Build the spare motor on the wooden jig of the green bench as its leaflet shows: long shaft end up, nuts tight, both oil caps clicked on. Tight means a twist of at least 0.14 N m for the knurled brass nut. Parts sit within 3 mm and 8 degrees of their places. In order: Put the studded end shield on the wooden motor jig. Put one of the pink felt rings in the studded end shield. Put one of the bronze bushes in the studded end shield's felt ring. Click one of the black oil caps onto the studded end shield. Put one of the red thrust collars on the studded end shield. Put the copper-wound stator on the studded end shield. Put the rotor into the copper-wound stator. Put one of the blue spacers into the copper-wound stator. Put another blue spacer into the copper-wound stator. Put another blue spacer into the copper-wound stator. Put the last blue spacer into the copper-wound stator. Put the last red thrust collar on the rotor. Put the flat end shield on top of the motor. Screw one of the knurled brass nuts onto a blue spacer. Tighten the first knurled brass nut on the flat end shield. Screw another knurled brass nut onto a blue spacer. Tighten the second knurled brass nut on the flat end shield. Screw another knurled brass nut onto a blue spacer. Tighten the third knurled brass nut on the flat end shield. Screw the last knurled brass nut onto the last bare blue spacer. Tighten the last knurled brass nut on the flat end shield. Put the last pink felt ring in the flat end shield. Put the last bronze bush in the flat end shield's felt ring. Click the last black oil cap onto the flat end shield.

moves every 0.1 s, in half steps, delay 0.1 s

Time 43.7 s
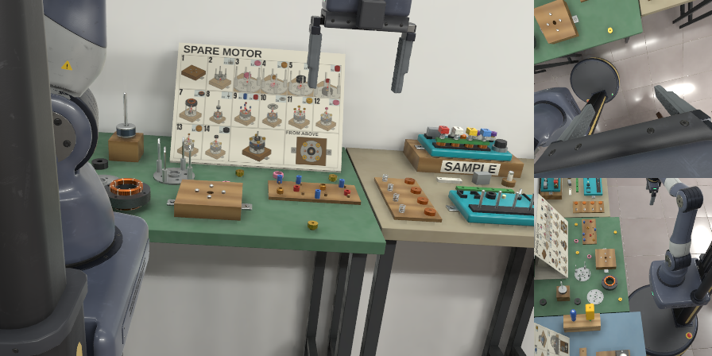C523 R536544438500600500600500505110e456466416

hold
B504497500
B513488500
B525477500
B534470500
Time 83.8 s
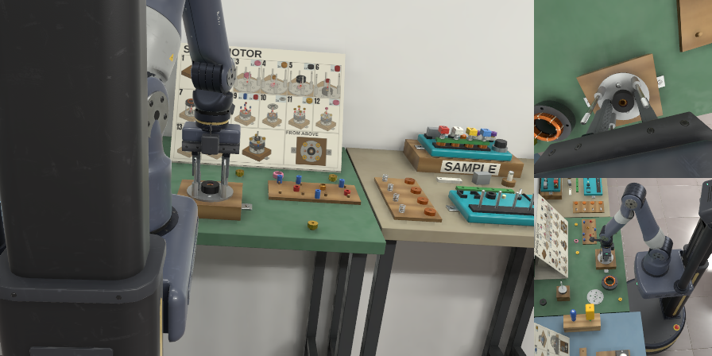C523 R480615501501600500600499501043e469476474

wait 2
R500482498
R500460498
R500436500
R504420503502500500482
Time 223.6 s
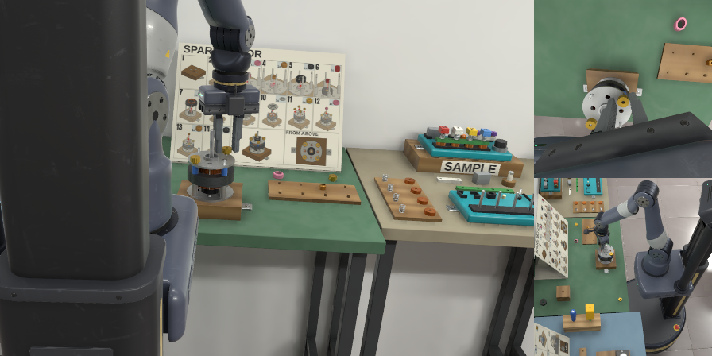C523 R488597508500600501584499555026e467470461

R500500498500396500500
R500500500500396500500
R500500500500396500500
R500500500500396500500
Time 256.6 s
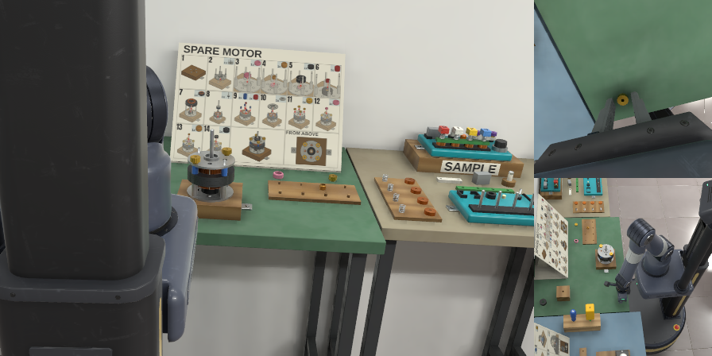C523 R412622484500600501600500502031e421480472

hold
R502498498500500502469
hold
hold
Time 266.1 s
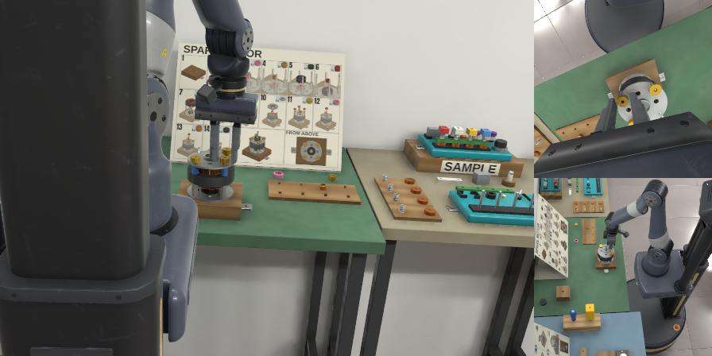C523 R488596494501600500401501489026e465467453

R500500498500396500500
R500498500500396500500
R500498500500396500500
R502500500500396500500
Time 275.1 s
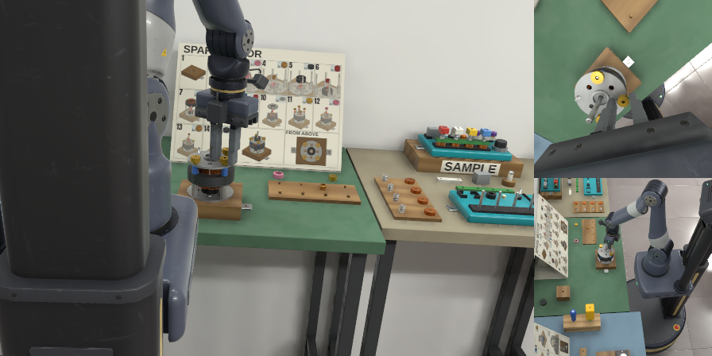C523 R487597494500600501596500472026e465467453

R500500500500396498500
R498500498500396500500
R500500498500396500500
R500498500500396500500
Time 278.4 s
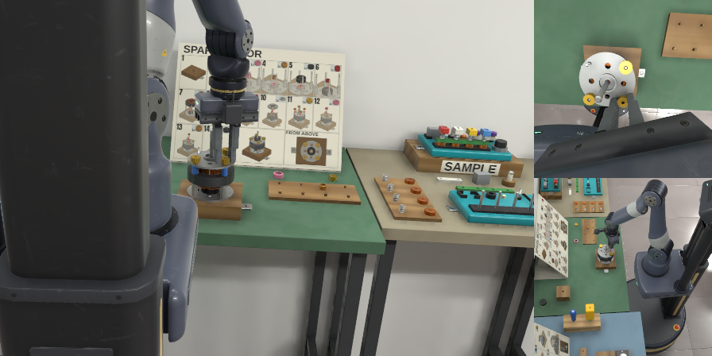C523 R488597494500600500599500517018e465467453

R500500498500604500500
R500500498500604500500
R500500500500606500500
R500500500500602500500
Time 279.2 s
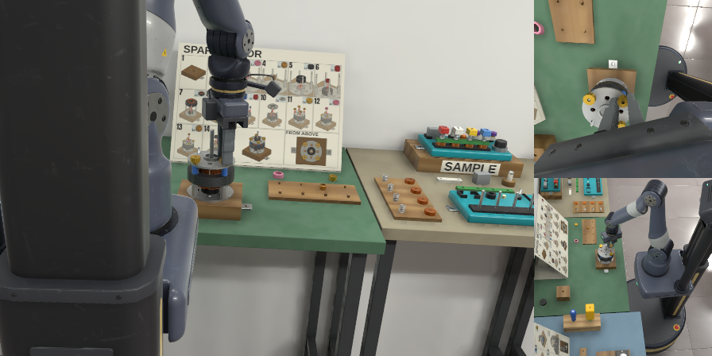C523 R488597494500600500516500401018e465467453

R500500500500604500500
R500500500500604500500
R500500500500602500500
R500500500500604500500
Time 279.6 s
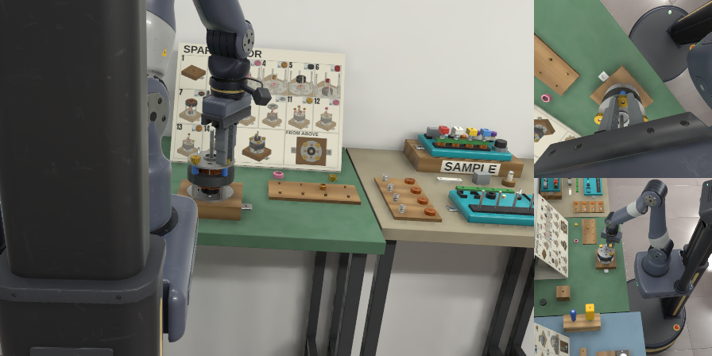C523 R488597494500600500442500419018e465467453

R500500500500604500500
R500500500500604500500
R500500500500604500500
R500500500500604500500
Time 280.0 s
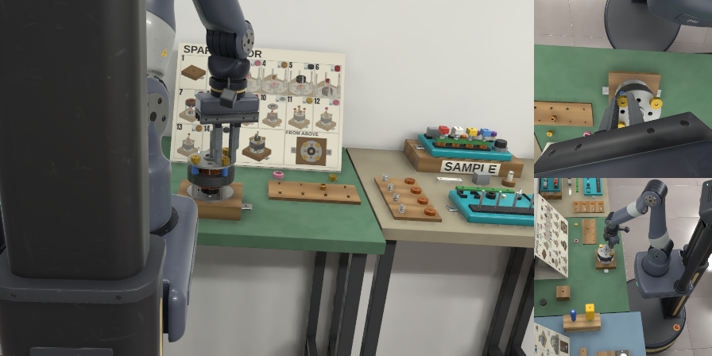C523 R488597494500600501401500484018e465467453

R500500500500580500500
R500500500500538500500
hold
hold
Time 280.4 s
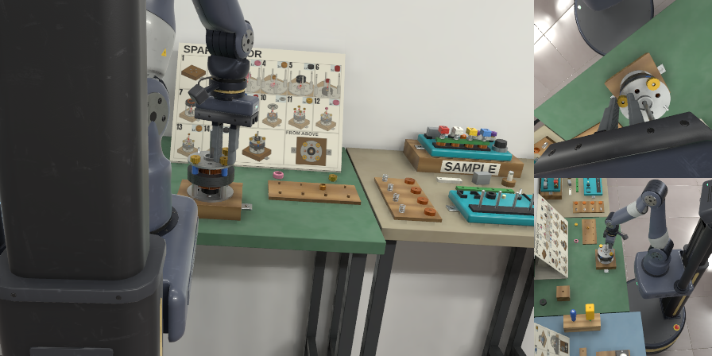C523 R488597494500600501405500530018e465467453

R500500500500500500510
R500500500500500500508
hold
hold
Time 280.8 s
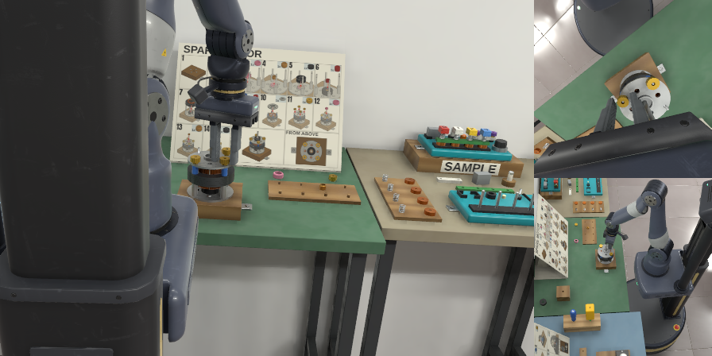C523 R487597494500600501405500530026e465467453

R500500500500492500500
R500500500500456500500
R500498500500418500500
R500498500500400500500
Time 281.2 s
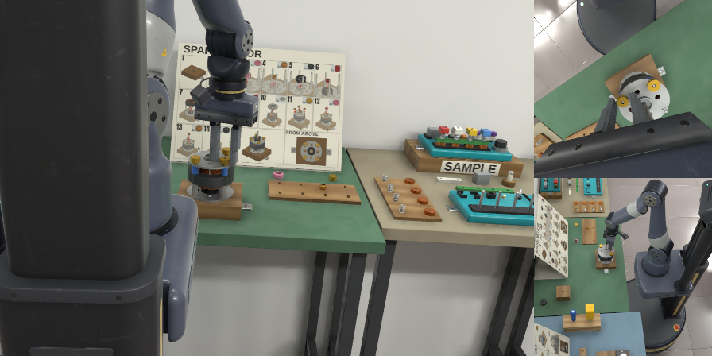C523 R487597494500600501400500508026e465467453

R500500500500396500500
R500500498500396500500
R500500498500396500500
R500500500500396500500
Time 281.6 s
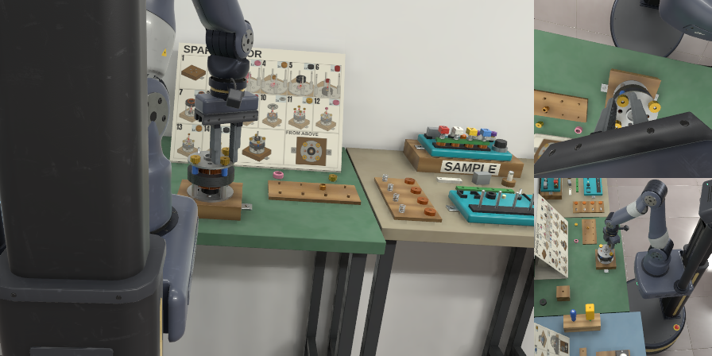C523 R487597494500600500423501436026e465467453

R500500500500394500500
R500498500500398500500
R500498498500398500500
R502500500500396500500
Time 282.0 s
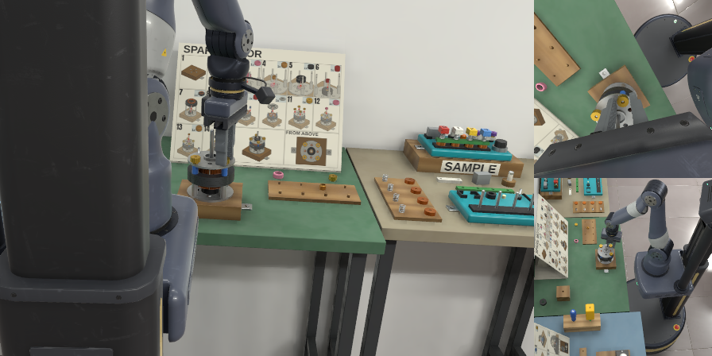C523 R487597494500600500491500400026e465467453

R502500500500396500500
R500500500500396500500
R500500498500396500500
R500500500500396500500
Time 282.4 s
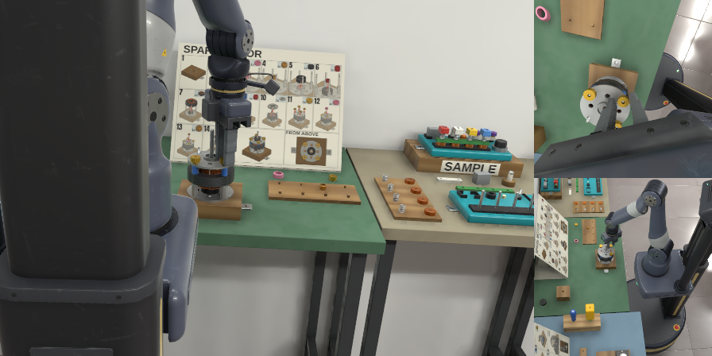C523 R488597494500600501564500423026e465467453

R500500500500396500500
R500498500500396500500
R500498498500396500500
R500500500500396500500
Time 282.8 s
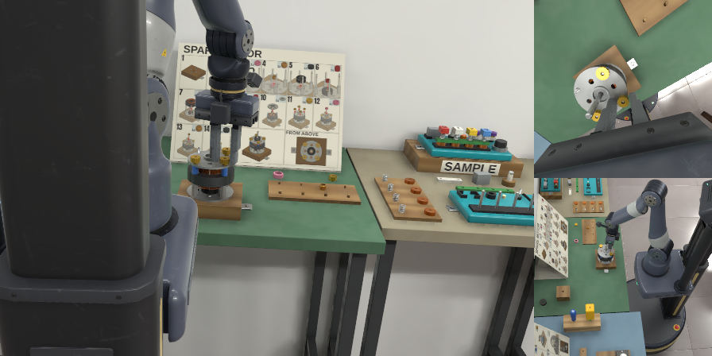C523 R488597494500600501600500491026e465467453

R500500500500394500500
R500500500500394500500
R500500498500396498500
R500500498500396498500
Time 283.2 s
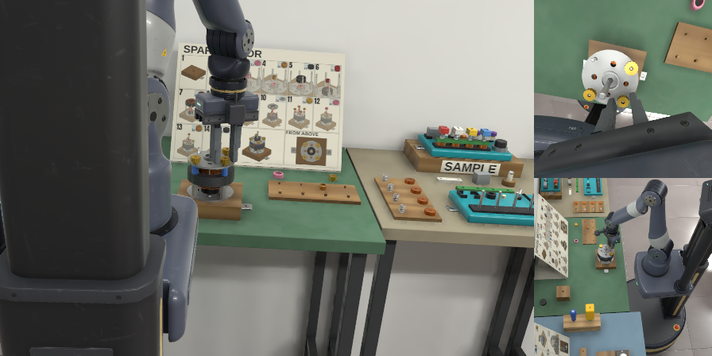C523 R488597494500600500576500565026e465467453

R500498500500396500500
R500498500500396500500
R500500500500396500500
R500500500500396500500
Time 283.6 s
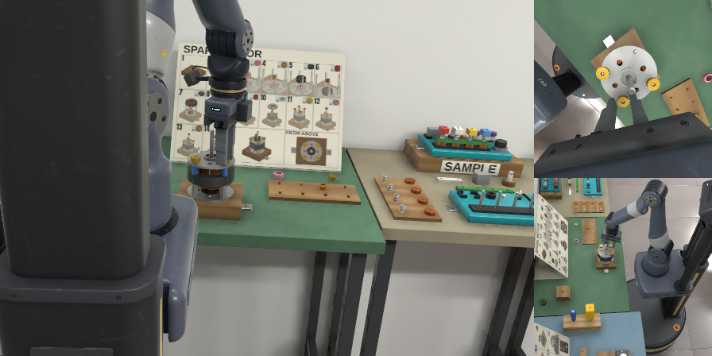C523 R487597494500600501509499600026e465467453

R500500500500402500500
R500500500500440500500
hold
hold
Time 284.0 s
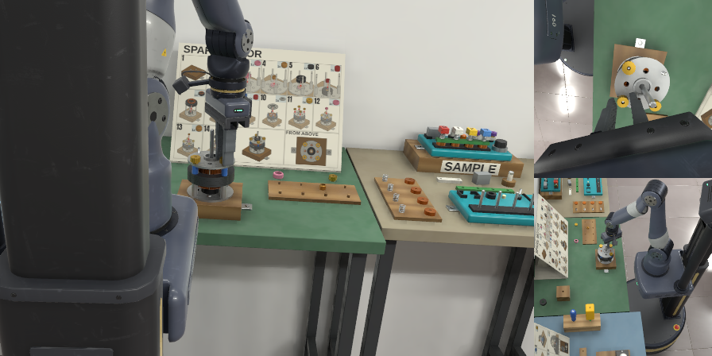C523 R487597494500600500454500589026e465467453

R500498498500500500500
hold
R502500500500500500474
hold
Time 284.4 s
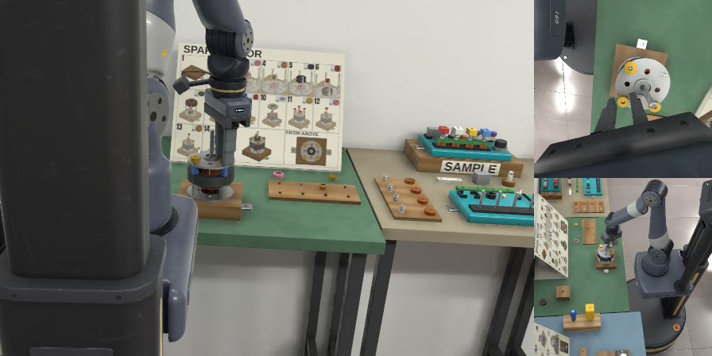C523 R487597494500600500454500589026e465467453

R500500500
hold
R500500500500508500500
R500500500500544500500
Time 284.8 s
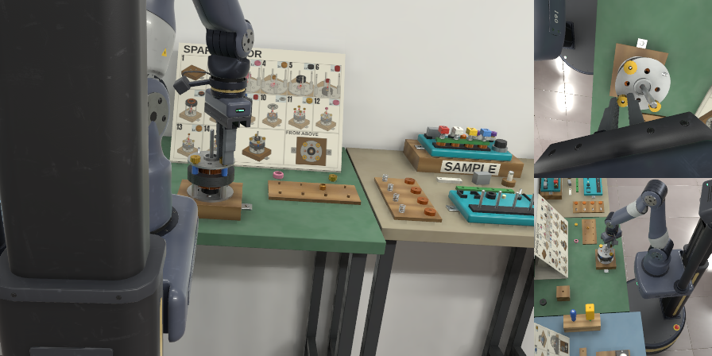C523 R488597494500600500454500589018e465467453

R500500500500582500500
R500500500500600500500
R500500500500604500500
R500500500500604500500
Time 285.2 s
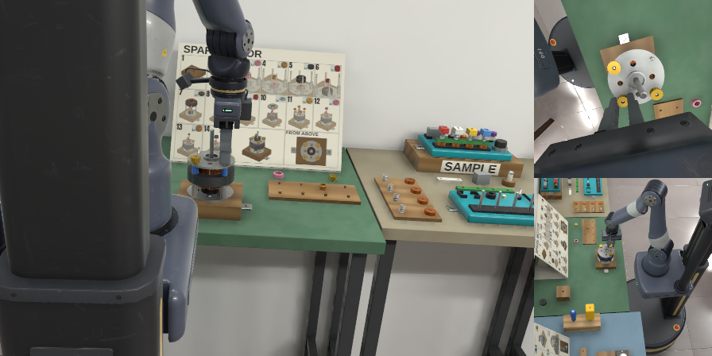C523 R488597494500600500513500599018e465467453

R500500500500606500500
R500500500500606500500
R500500500500604500500
R500500500500602500500
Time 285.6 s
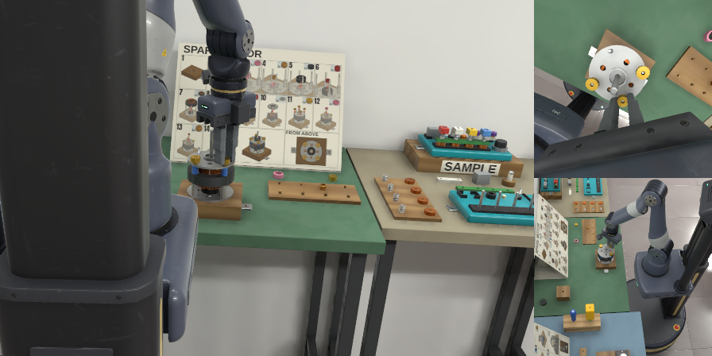C523 R488597494500600500580500561018e465467453

R500500500500604500500
R500500500500604500500
R500500500500604500500
R500500500500606500500
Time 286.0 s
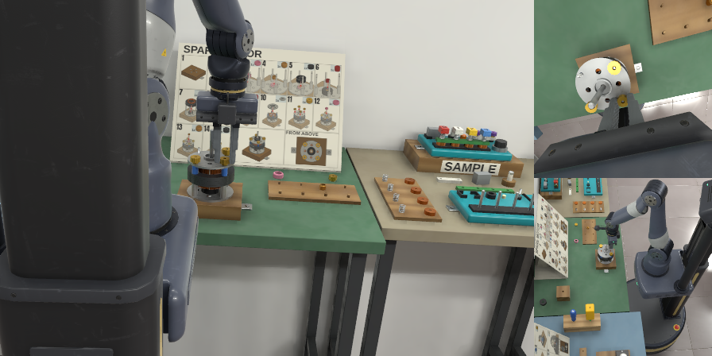C523 R488597494500600500600500497018e465467453

R500500500500604500500
R500500500500604500500
R500500500500604500500
R500500500500604500500
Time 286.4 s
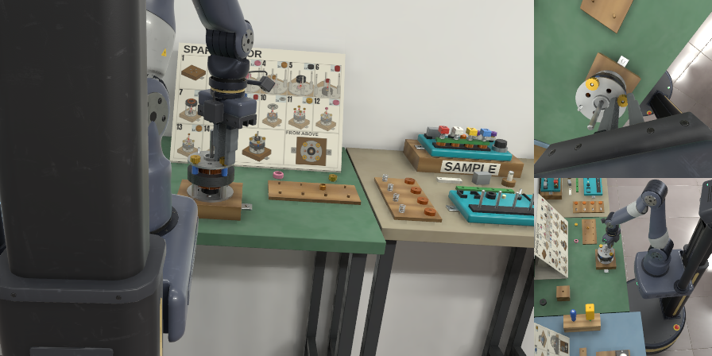C523 R487597494500600500561500420018e465467453

R500500500500602500500
R500500500500604500500
R500500500500606500500
R500500500500604500500
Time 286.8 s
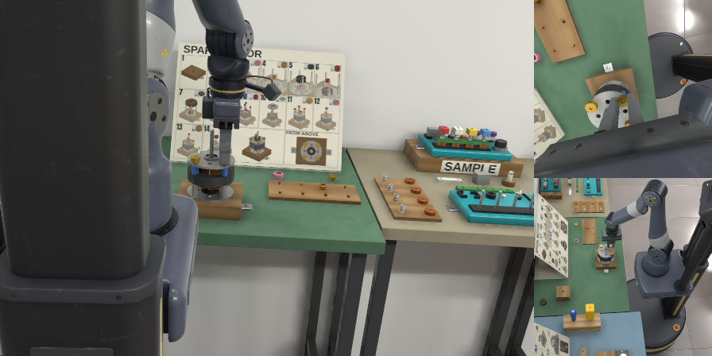C523 R487597494500600500487501401018e465467453

R500500500500604500500
R500500500500604500500
R500500498500604500500
R500500498500604500500
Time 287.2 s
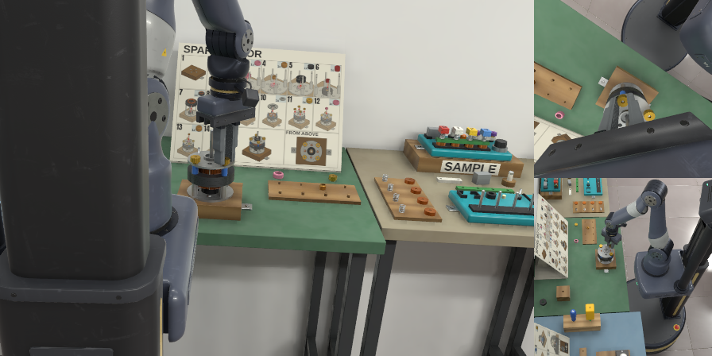C523 R487597494500600500427501431018e465467453

R500500498500606500500
R500500498500604500500
R500500498500596500500
R500500498500560500500
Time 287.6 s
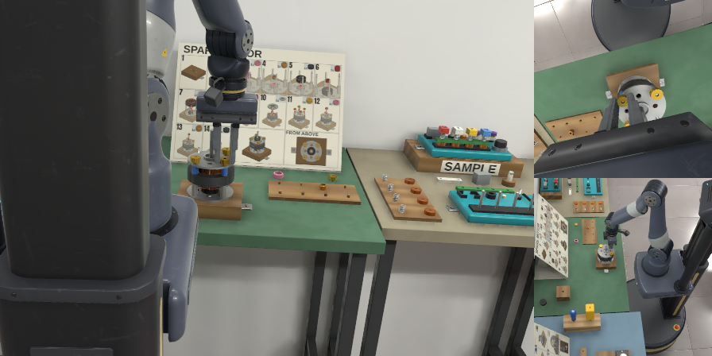C523 R488597494500600500401500513018e465467453

R500500498500522500500
hold
hold
R500500498500498500510
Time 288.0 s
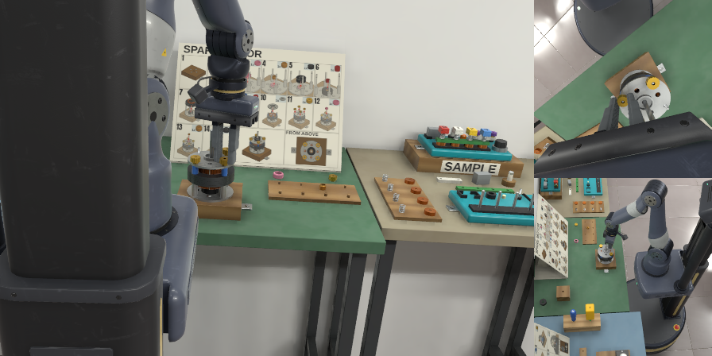C523 R488597494500600500405500531018e465467453

R500500498500498500508
hold
hold
R500498500500492500500
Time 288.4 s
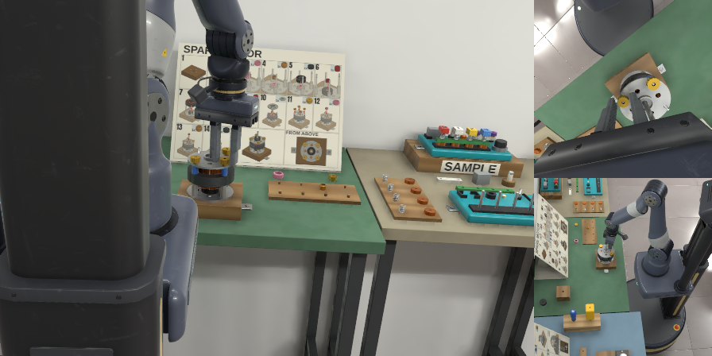C523 R488597494500600500405500530026e465467453

R500498500500456500500
R500500500500418500500
R500500500500400500500
R500500500500396500500
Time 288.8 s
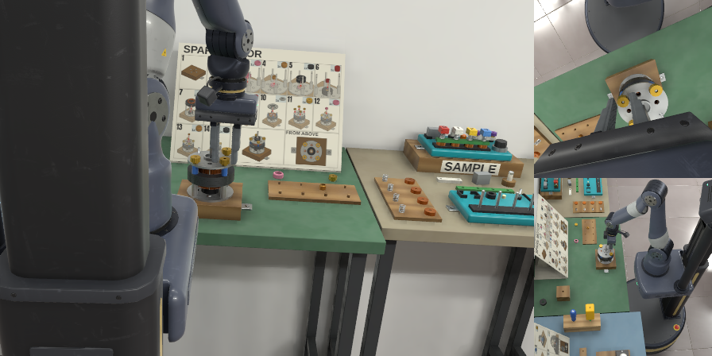C523 R488597494501600500401501488026e465467453

R500500500500398500500
R500500500500398500500
R500498500500396500500
R500498500500396500500
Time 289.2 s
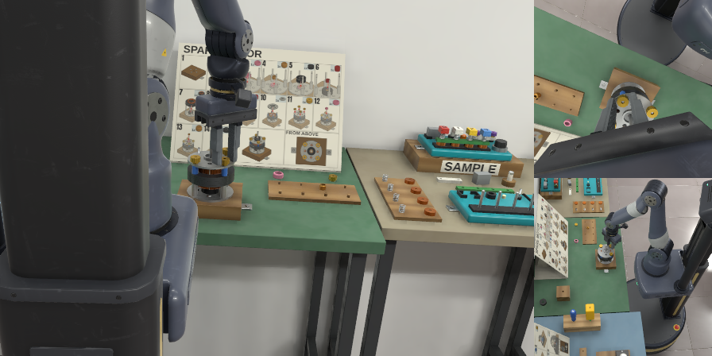C523 R488597494501600500438501422026e465467453

R500500500500396500500
R500500500500394500500
R500500498500396500500
R500500498500396500500
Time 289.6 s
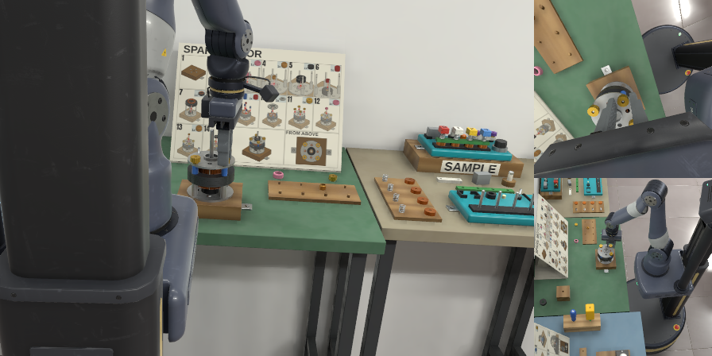C523 R487597494501600501511501401026e465467453

R500500500500396500500
R500498500500396500500
R502498500498396500500
R502500500498398500500
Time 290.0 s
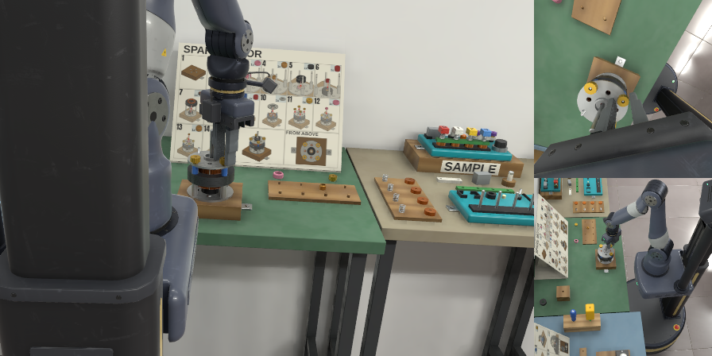C523 R487597494500600501578500438026e465467453

R500500500500396500500
R500500500500396500500
R500500498500396500500
R500500500500396500500
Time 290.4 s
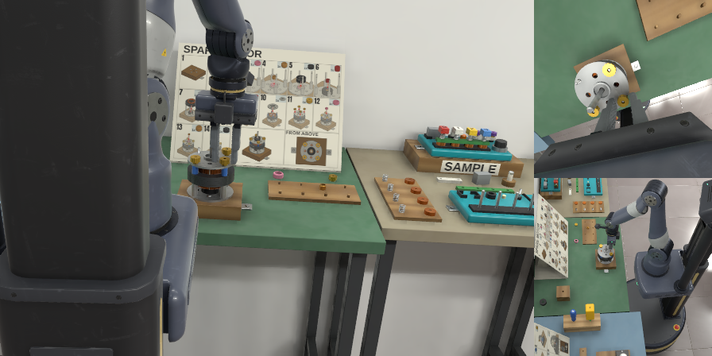C523 R488597494500600500600500502026e465467453

R500498500500396500500
R500498500500396500500
R500500498500398500500
R500500498500396500500
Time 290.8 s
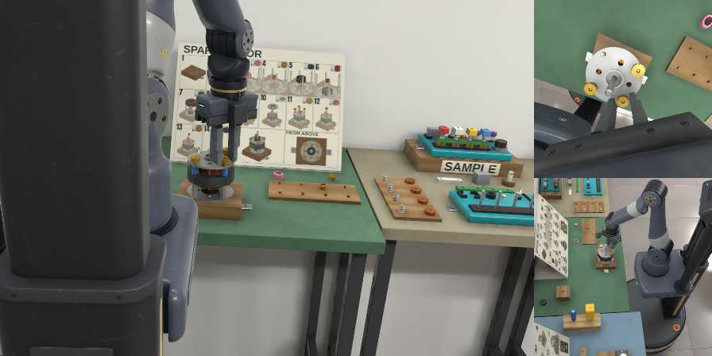C523 R488597494500600500570500572026e465467453

R500500500500396500500
R500500500500396500500
R500500500500396500500
R500500500500402500500
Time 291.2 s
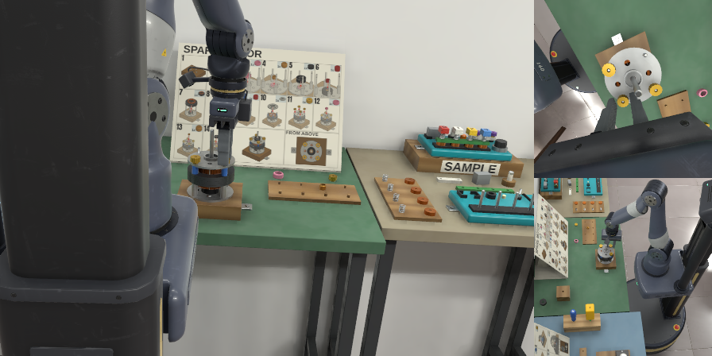C523 R488597494500600500489500599026e465467453

R500500500500440500500
R500498500500480500500
hold
hold
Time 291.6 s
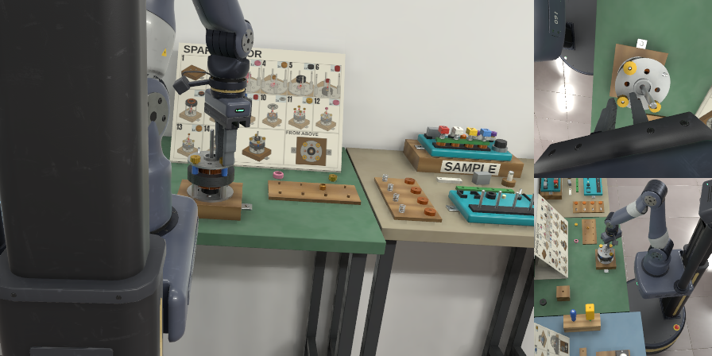C523 R487597494500600500454500589026e465467453

R500500498500500500474
hold
hold
hold
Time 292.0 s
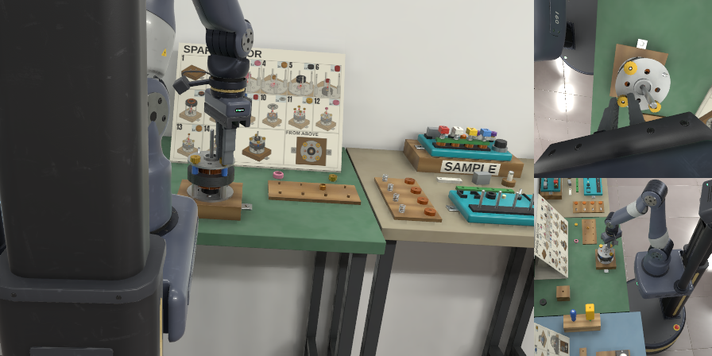C523 R487597494500600500454500589018e465467453

R500500500500508500500
R500500500500544500500
R500500500500582500500
R500500500500600500500
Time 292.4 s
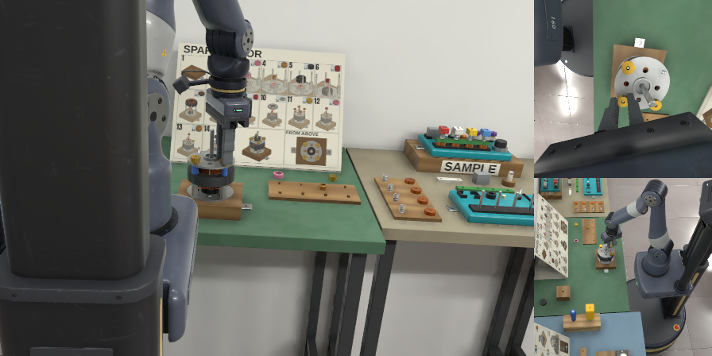C523 R487597494500600500475500597018e465467453

R500500500500602500500
R500500500500604500500
R500500500500604500500
R500500498500604500500
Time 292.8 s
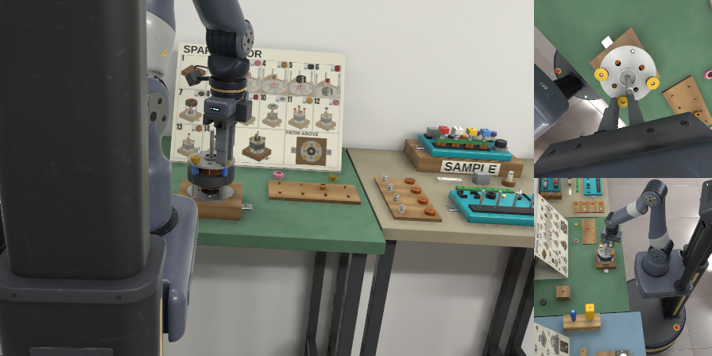C523 R487597494500600500549500587018e465467453

R500500498500604500500
R500500498500604500500
R500500498500604500500
R500500498500602500500
